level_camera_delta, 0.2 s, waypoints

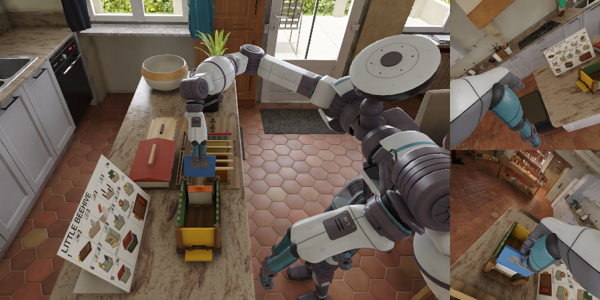R -81 755 823, 0 100 -3, 2 -3 -100, 3, tips 21 46 153, 29 69 154, 6 70 154. L 154 494 248, 0 100 0, 99 0 14, 119, tips 21 14 152, 30 -130 154, 6 -130 154. Base. Camera 1986, 1 66 75, 100 -2 0

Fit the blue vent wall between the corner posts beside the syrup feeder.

R500505500500500500497t500513496i500490496m500494497 L500500500 B500500500
